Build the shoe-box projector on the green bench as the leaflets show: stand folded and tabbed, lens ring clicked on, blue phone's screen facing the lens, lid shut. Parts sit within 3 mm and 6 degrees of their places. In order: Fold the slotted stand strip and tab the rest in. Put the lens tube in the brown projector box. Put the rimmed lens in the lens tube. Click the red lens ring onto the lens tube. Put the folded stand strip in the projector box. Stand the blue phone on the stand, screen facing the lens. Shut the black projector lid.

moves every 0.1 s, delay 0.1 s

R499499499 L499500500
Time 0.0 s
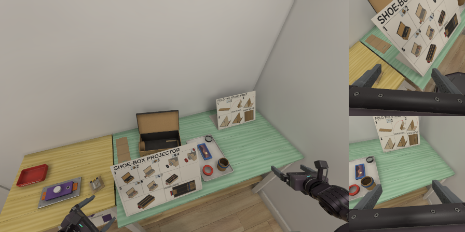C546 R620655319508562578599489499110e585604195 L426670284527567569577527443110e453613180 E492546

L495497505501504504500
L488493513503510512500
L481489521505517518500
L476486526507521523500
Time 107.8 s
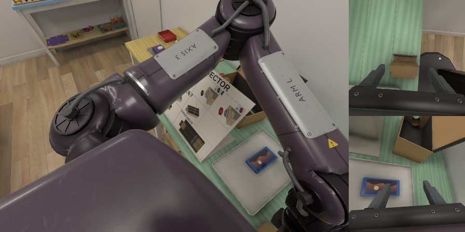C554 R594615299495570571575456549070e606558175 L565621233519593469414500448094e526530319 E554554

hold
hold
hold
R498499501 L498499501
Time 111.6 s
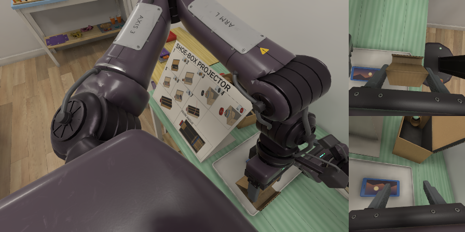C554 R594615299495570571575456549070e607558175 L555602267519593470416500446079e494521340 E554554

L511479543502478505500e483491501
L511484539503468507500e494489497
L511487536503463508500e501491496
L511489535502462507500e505493495
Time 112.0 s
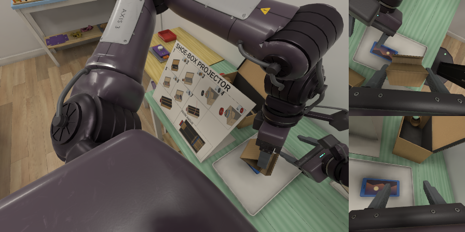C554 R594615299495570571575456549070e607558175 L560594286521596480442495418079e484518342 E554554

L511490534503462506500
L510491534503462505500e508489492
L510493534502462504500e507482487
R499500499500501500500 L511494534502462504500e509480485
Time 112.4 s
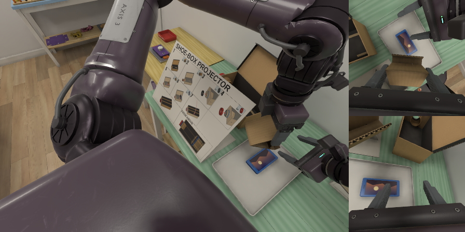C554 R594615299495570571575456549070e607558175 L565590302519598495499495400079e486514339 E554554

R496503500502509501500 L511495534503462503500e512484486
R493506502505518503500 L510496535504462502500e514487486
R492508502507525506500 L510498536504462501500e516493488
R493509502509529508500 L510500536503462501500e519493487
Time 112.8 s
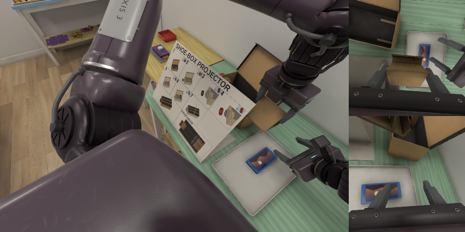C554 R592617299503568574582456537070e606561175 L570588316514599507549499413079e490506333 E554554

R494509501509531509500 L510503537504462500500e522497487
R494508499508531510500 L511504538505463499500e524504490
R493507498507531511500 L509509539505463499500e527508490
R492505497506531511500 L509513539506462499500e530509487
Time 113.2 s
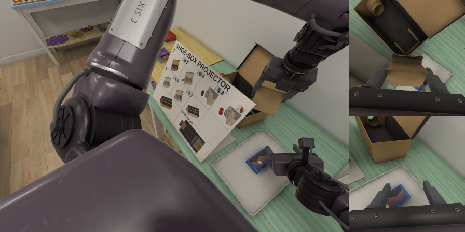C554 R590621300532560573594470483070e604571177 L576590335505598520592503461079e498505328 E554554

R490504497505530512500 L509520537508463498500e533516488
R488504496505531512500 L507527534509464498500
R487504495504531511500 L504534526508468498500
R486504494502531511500 L501536517507475498500
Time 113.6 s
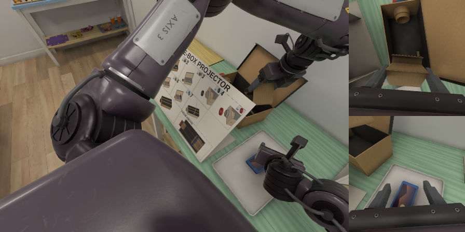C554 R585623298552563558579490440070e596588187 L580600351492595530598502518079e511512324 E554554

R489505493501528509500 L500523507504487499500
R492506494500522506500 L499507501502496500500
R497503497500512503500
hold
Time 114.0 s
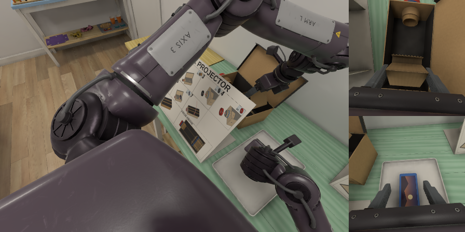C554 R581626296561569538554499416070e578607196 L580609354488593533594500535079e518521322 E554554

hold
R499499499500500500500
R499499499
R500501500 L498502499
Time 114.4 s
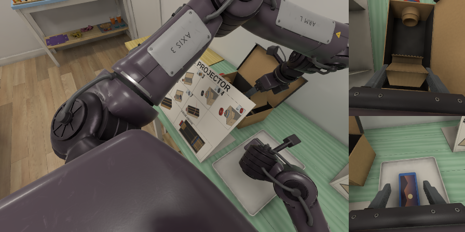C554 R581626296562570536551500414070e577608197 L580609354488593534594500535079e518521322 E554554

R504512502 L499515499499500499500
R507523503 L500531499498500499500
R509528504501499500500 L501540500498500499500
R508528503 L500542500
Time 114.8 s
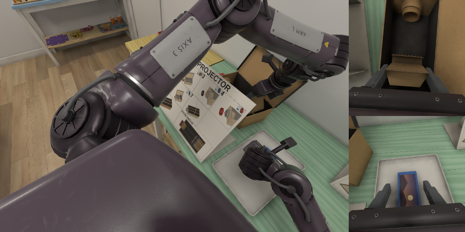C554 R583633297562569537551500414070e580605197 L580618354488594532594500535079e519525324 E554554

R504522501 L499536499
R500514499500500500483 L499527498
R499507498 L499517498
L498510499
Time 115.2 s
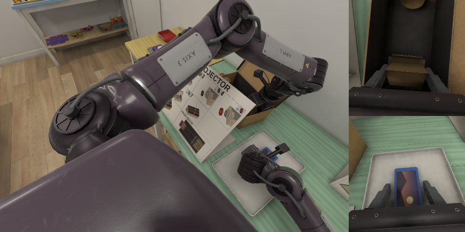C554 R585642298562569537551500414070e586599198 L580633354489594531594500535079e521534325 E554554

L499505499
R499500500
hold
L499501499
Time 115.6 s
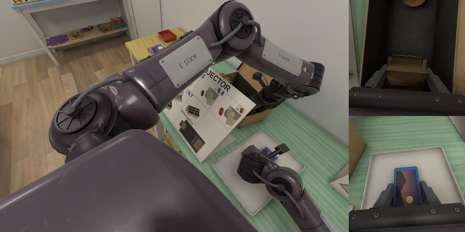C554 R585642298562569537551500414058e587599198 L581635354488594532594500535079e522536325 E554554

R499500500500500500494
hold
hold
L499501499499500499512
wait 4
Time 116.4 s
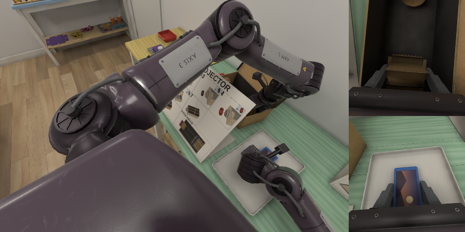C554 R585642298562569537551500414057e587599198 L580635354489594532594500535079e522536325 E554554

L499499500500500500500
R500494500500499500500 L499491499
R499484500500497500500 L499477499
R500479501499489497500 L499467498499500498500
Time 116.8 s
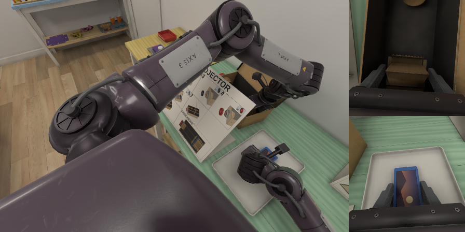C554 R585641298562569537552500414057e586599197 L580634354489594531594500535091e522535325 E554554

R502481504497478492500 L499466497497499496500
R504483506495471488500e535456493 L501467491491497492460
R504485506493468486500 L504465481482495486460
R503485506491468484500 L505460470475494482460
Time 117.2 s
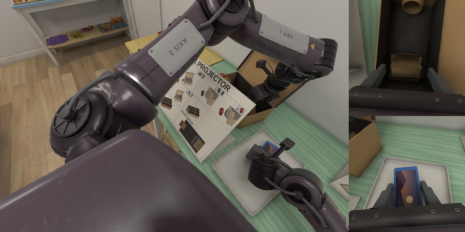C554 R586633300556565552574490434057e595589195 L581620352495597525593496537091e515527329 E554554

R501484506490469482500 L504457462470494481460e453495527
R499484506490470481500 L502455457467494484462
R498483505489472479500 L502454455465495488500
R497482504488473478500 L502457453464497492500
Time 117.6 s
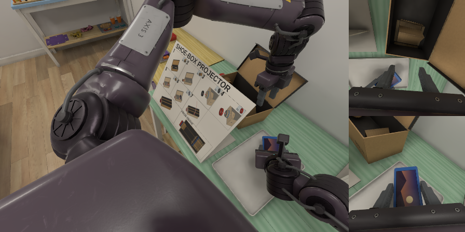C554 R587627303544560567589460478057e605565194 L583601337521596483587490549051e494524341 E554554

R495482504487473478500 L501460452462499496500
R493481504486474478500 L500468456465501499500
R492479505485476478500 L500481466472502501500
R492478504484476478500 L500491478481502501500
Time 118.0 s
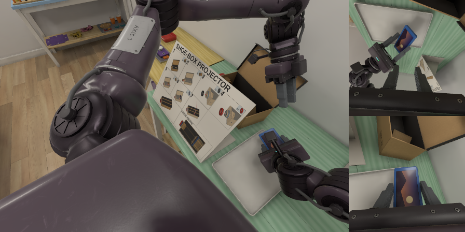C554 R585619305535561571570432524057e607550197 L584584317528573437585511551033e487532346 E554554

R490478504483476478500 L500496489491502501500
R489477504482476478500
R490475504481476479500
R491476504481478482500
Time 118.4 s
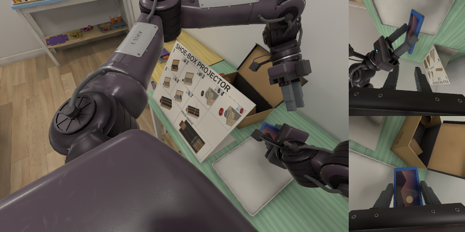C554 R581610307531568567528427562057e604536205 L584582312525561425586521546033e489535346 E554554

R492479503483481485500
R495484502489487490500
R498492500495494495500
R500498499499499499500
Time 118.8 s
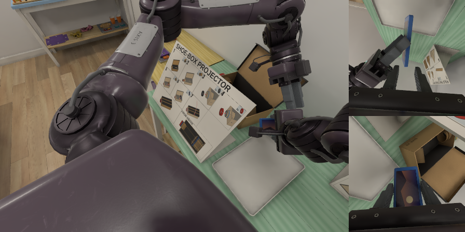C554 R578601309530576557491442581057e598524211 L584582312525561425586521546033e489535346 E554554

hold
hold
hold
hold
R499499498 L499500497
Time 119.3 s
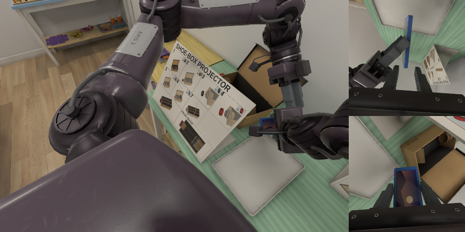C554 R578601309530577557490443582057e598524212 L584582312525561425586521546033e489535346 E554554

hold
R500499498
hold
hold
L500502494497505503500
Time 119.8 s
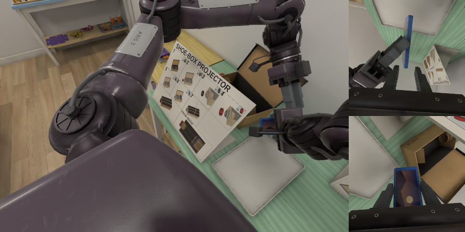C554 R578601309530577557490443582057e598524212 L584582311525561425586521546033e489535346 E554554

L501505490494510506500
L504506487495509505500
L504508484497506503500
L501510483
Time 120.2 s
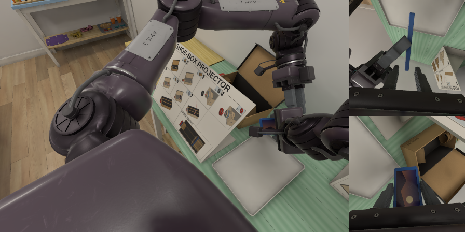C554 R578601309530577557490443582057e598524212 L585584308513558419589529535033e499533341 E554554

L500509485
L499504491
L499501496
hold
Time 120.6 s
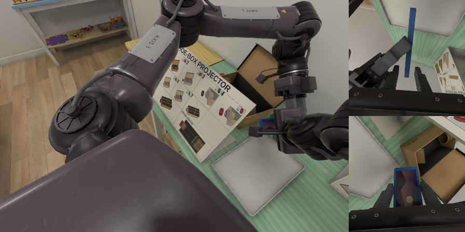C554 R578601309530577557490443582057e598524212 L585588303510557418589531533033e501536341 E554554

L500500498500500500473
hold
hold
hold
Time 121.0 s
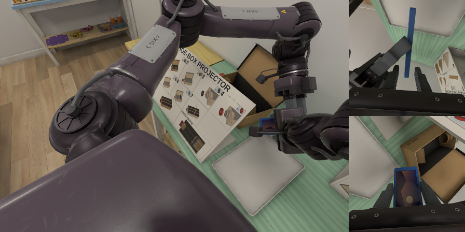C554 R578601309530577557490443582057e598524212 L585588303510557418589531533033e501536341 E554554

hold
hold
hold
hold
L499499498500500500497
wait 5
R500499499500500500515
hold
hold
hold
